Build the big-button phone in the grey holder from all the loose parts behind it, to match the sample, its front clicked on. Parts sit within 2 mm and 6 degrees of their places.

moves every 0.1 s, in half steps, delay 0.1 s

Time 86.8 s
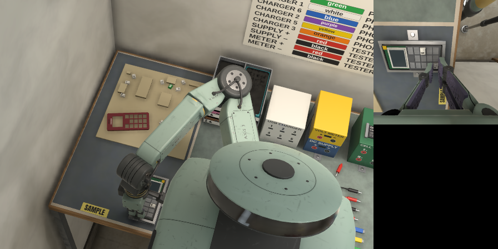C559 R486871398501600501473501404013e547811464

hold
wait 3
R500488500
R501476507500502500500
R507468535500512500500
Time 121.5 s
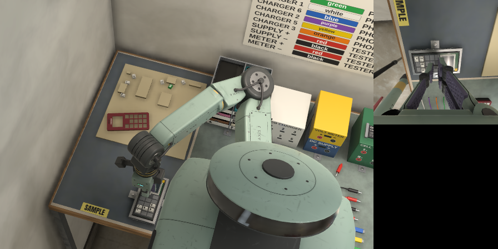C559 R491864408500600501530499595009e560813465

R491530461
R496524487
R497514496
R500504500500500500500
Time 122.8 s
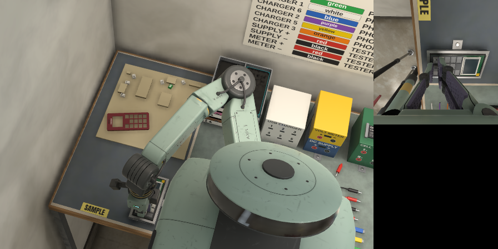C559 R489870398500600500527500596009e549812465

R500500500500500500504
hold
hold
hold
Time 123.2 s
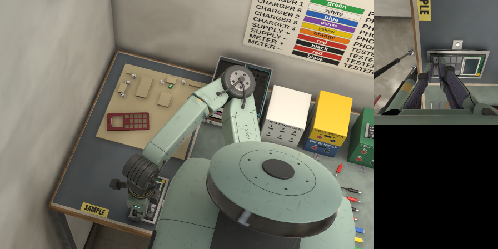C559 R489870398500600500527500596013e549812465

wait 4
R499490502
R503478508500500500523
R508470536500504500500
R514472568500510500500e568510504
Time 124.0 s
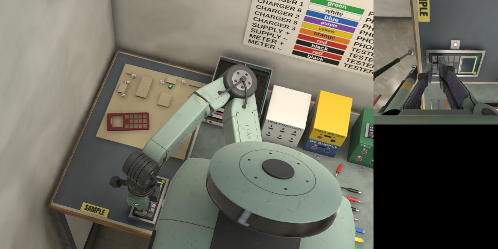C559 R489867399500600500527500596015e550811464

R519480593500528500500e589516502
R522488609500548500500e596512494
R523496611500562500500
R524500614501568498500
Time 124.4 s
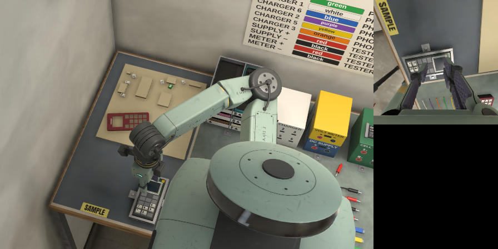C559 R493863419500600500550500587036e568813465

R525502612501568498500
R525500612503570499500
R524500614503570499500e552494482
R522500613503570499500e539498486
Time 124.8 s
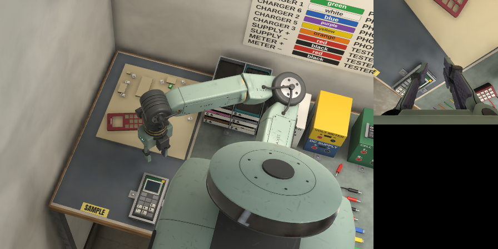C559 R497863443500600499586500552036e584813461

R521500610502568501500
R522500613502570501500
R522500613503568499500
R523500611503568499500
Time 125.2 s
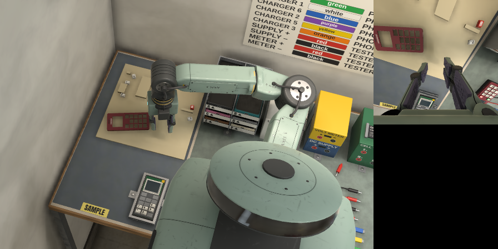C559 R502863466500600499600500504036e591812459

R521500610503568499500
R521502610502564501500
R520506612502548501500e485506508
R520512608503530499500e481512510
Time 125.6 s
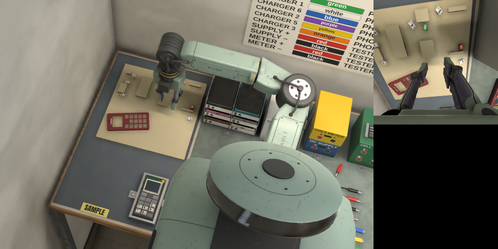C559 R506864490500600499591500458036e591810458

R516518583503514499500e480516512
R510522559
R502522530
R499514511
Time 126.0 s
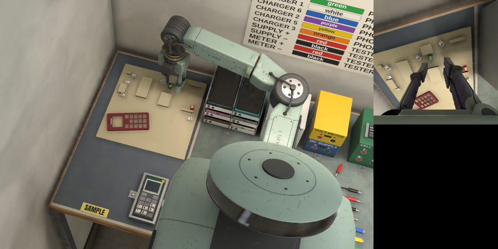C559 R510868506500600499586500450036e587814461

R499506502
hold
hold
hold
hold
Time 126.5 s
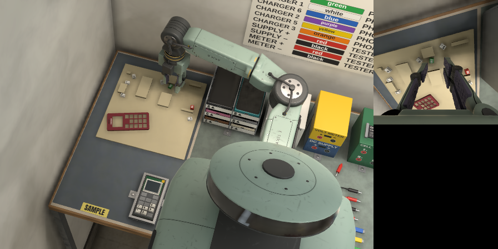C559 R509869506500600500587500450036e587815461

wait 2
R498514499
R498526499
R500530500
R501524498
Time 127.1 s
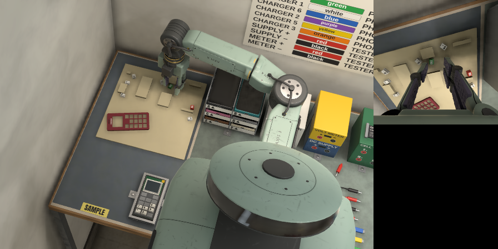C559 R509872506500600500587500450036e587816461

R505514496
R509504496
R512500495
R513500493
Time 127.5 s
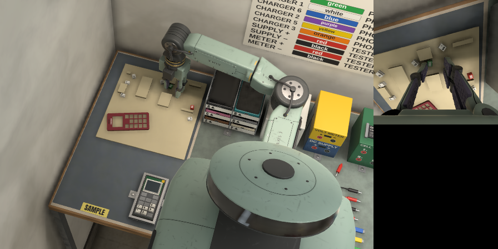C559 R510874506500600500587500450036e589817461

hold
hold
hold
R500500500500500500472
hold
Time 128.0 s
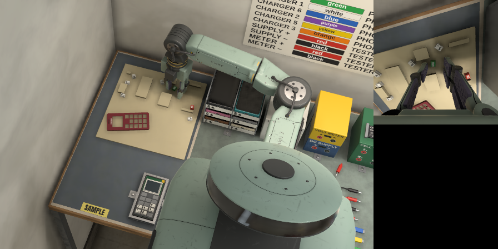C559 R512875505500600500587500450036e590817460

hold
hold
hold
hold
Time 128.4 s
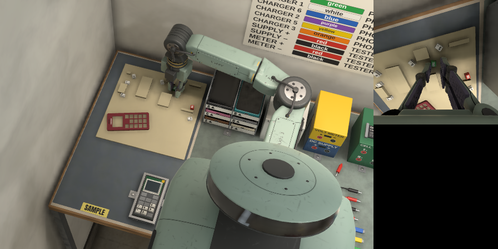C559 R512875505500600500587500450016e590817460

hold
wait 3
R500488500
R500476496500498500500
R494460477500490500500
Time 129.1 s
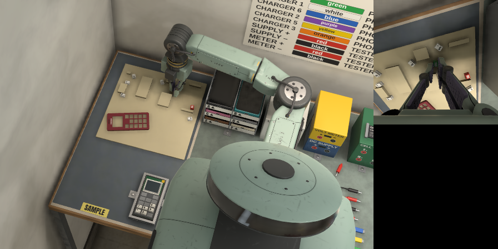C559 R512874505500600500587500450009e590817460

R487452455500476500500
R483460446500450500500
R484476444498426499500
R486490450498416499500
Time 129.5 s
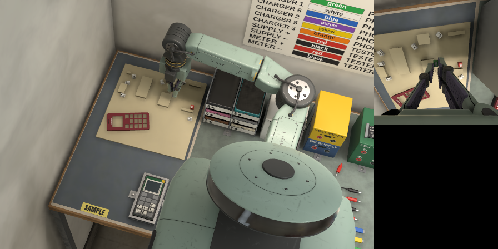C559 R510865497500600501595500468009e591812459

R487494455498414499500
R487496455500412500500e504516502
R487500455500416500500e503522504
R487500455498416499500
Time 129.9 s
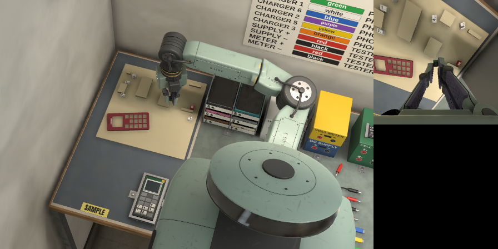C559 R507863487500600501596500529009e592814459

R487500455498412499500
R487500455498412499500
R487500455498414499500e500496500
R487500455498414499500e499484497
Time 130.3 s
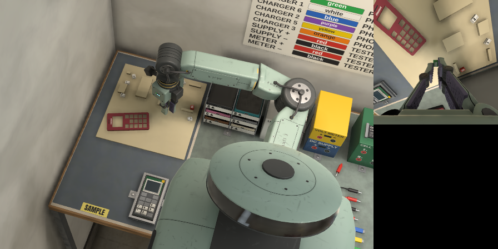C559 R505863477500600501560499580009e592817459

R487500455499414502500e498494499
R487500455499414502500
R487500455500414500500
R487500455500414500500e488504505
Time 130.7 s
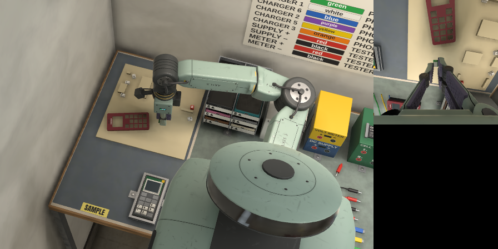C559 R502863467500600500494500600009e591817460

R487500455498414499500e493486501
R489500456498414499500e490488502
R487500455498414499500e485508508
R487500455500414500500
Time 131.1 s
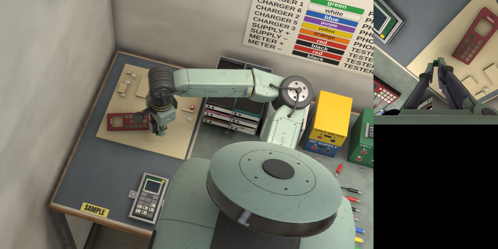C559 R500863458500600500442500581009e589815460

R487500455500412500500e481500506
R487500455500414500500e486482502
R487500455498414499500e484492505
R488502453498412499500
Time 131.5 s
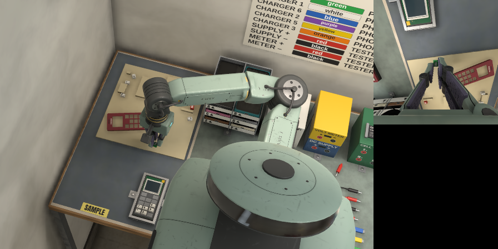C559 R497863449500600501405500532009e586815461

R487500455500414500500
R487500455500414500500e478498507
R486500457498414499500e478484504
R487500455498412499500
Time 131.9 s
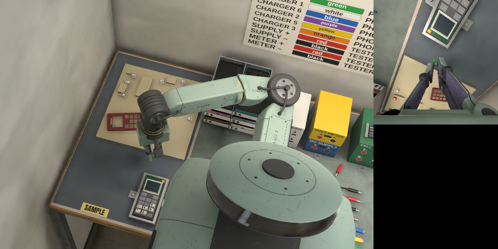C559 R495863439500600501405500470009e581817463

R487500455499414502500
R487502451499414502500e467508507
R486504445500416500500e462484503
R480508431500436500500e446480504
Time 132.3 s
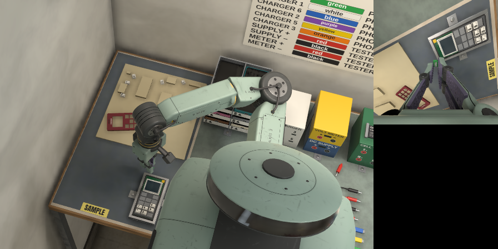C559 R492864429500600500442500419009e575817465

R476514420498458499500e434488506
R482524434498478499500
R492530460
R495522484
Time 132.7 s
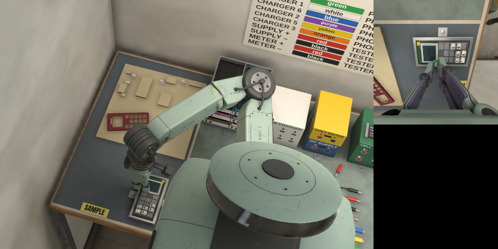C559 R489867415501600500473501404009e563814465

R498514495
hold
hold
hold
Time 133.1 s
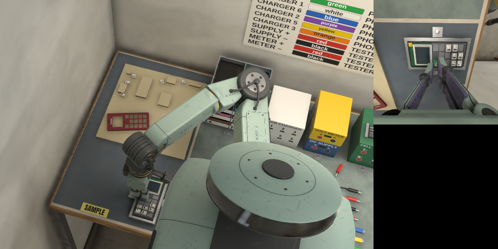C559 R488870412500600500473500404009e561815466

hold
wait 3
R499500502501500503500
hold
R499500502501500503500
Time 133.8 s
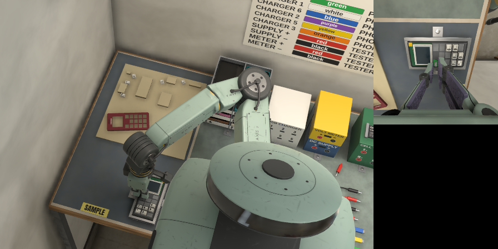C559 R488870413499600500473500404009e561815466

hold
hold
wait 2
R500500500498500499500
R500500500495500497500
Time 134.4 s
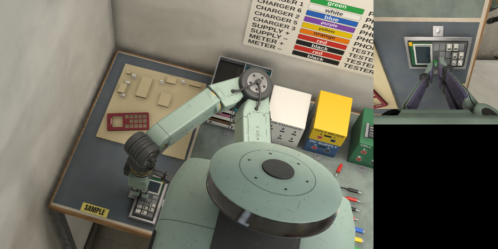C559 R488870413498600500473500404009e562816466

hold
hold
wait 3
R500504500
R500506500
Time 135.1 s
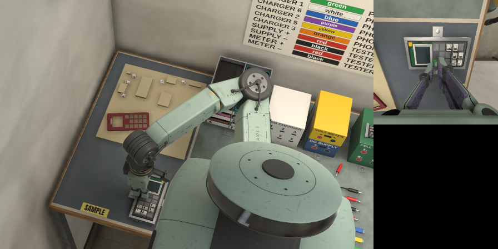C559 R488870413500600498473498404009e562816466

R500506500
R500504500
hold
R500500500500500500504
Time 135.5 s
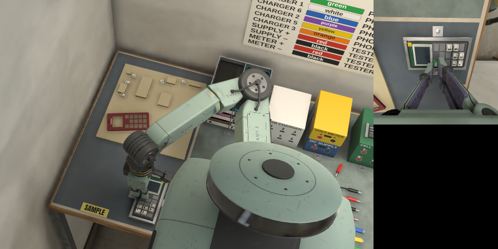C559 R488871413500600498473498404009e562817466

R500500500
hold
hold
hold
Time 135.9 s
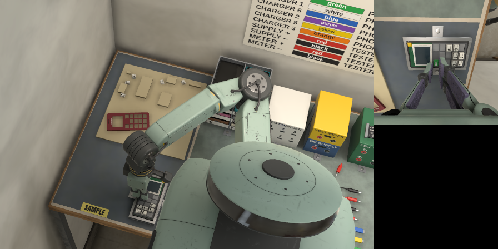C559 R488871413500600498473498404013e562817466

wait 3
R500488500
R503476506500502500505
R514468530500514500500
R525468551500530500500
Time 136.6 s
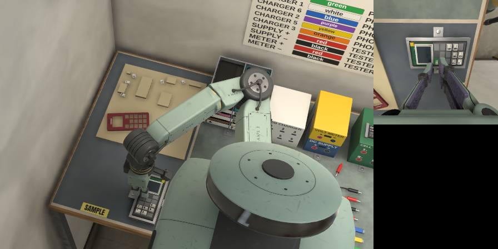C559 R488868414500600498472498404015e563816466

R529476560501556498500
R527488552499578497500
R522496545499586497500
R521498542501588498500
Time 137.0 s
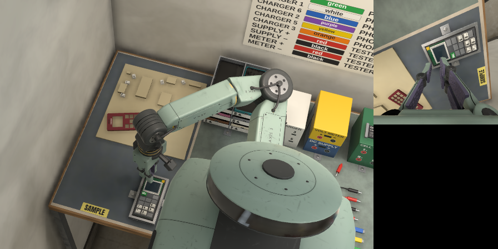C559 R494864425499600498433498426018e575812463

R521498542501588498500
R521498542501588498500
R521500542501586498500
R521500542501586498500
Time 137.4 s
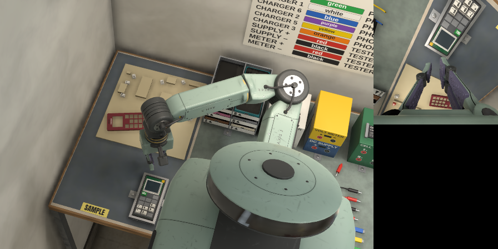C559 R498863434500600498402499482018e585807459

R522500541501586498500
R522498541500588500500e529502488
R521500542500588500500e527508492
R520500544501588498500e525492486
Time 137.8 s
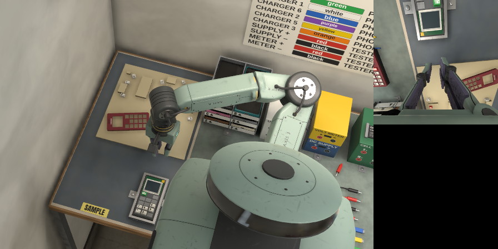C559 R502863443499600499410500544018e592803455

R521500542501588498500e521504491
R522500541501586498500e522510493
R522502543500588500500e518496487
R521500542501588498500e517484484
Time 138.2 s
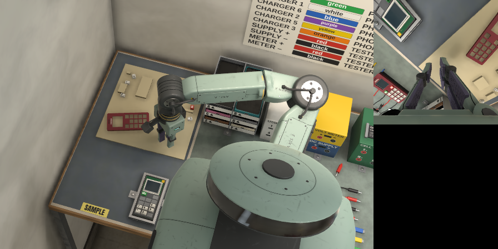C559 R507863452500600499454501589018e597804454

R521498542501590498500e517506493
R521498542501590498500e517506493
R521502542500588500500
R521500542501588498500e514496491
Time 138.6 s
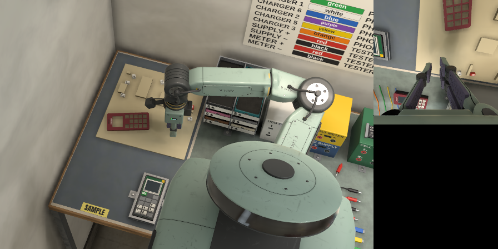C559 R511863461500600499517501599018e600803451

R521500542501588498500e513510498
R521500542503588499500e510502494
R521500542503586499500e508486489
R521500542502588501500e509506496
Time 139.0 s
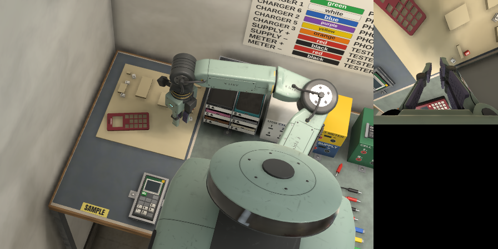C559 R515863470500600500573500569018e603803450

R521500542500590500500e509512500
R522504545500586500500
R528506558501578498500
R535512568501564498500
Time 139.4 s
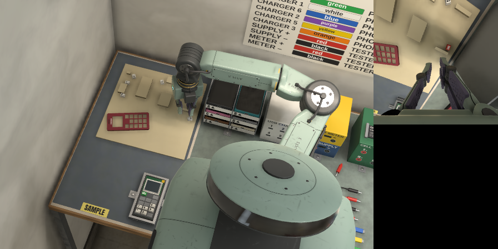C559 R519864480500600500599500512018e604803449

R531518561500538500500
R522522543502514501500
R510520523
R504512509
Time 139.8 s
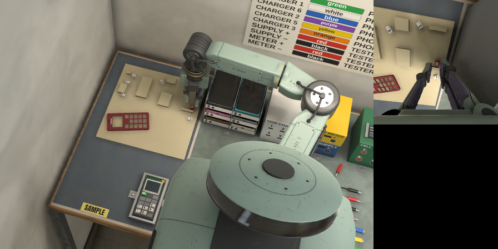C559 R525868492500600500599500488018e605804449

R499506502
R500502500
hold
hold
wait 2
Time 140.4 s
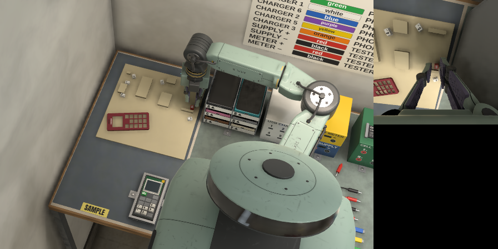C559 R525869492500600500599500489018e605805449

hold
R500514500
R501526498
R501530498
R500522500
R497512501
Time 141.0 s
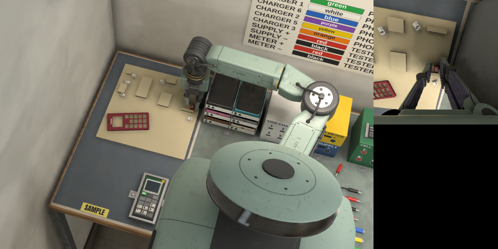C559 R525873492500600500599500489018e605807450

R496504500
hold
hold
R500500500500500500490
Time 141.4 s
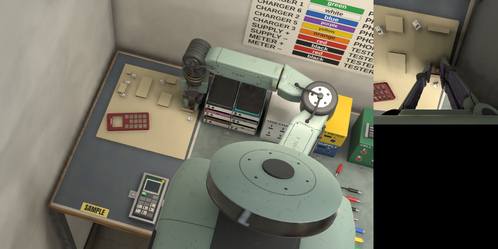C559 R525875492500600500599500489018e605807450

hold
hold
hold
hold
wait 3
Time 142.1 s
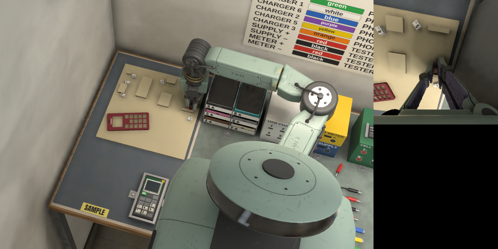C559 R525875492500600500599500489009e605807450

hold
hold
R500488500
R499474497500498500500
R492458476500486500500
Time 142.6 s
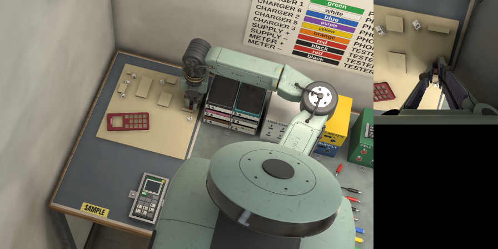C559 R525874492500600500599500489009e605807450

R486450454500468500500
R485462447500444500500
R484478449498422499500
R485490451498412499500
